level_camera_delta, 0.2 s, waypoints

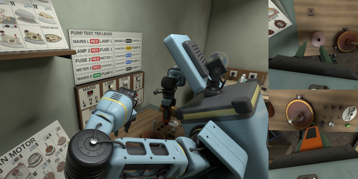R 206 450 805, 3 100 0, 45 -1 89, 42. L -58 432 610, -14 97 21, 84 0 54, 45. Base. Camera 651, 0 33 94, 100 -1 0

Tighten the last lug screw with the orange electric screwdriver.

R500504500500500500490 L500499500 B499500500
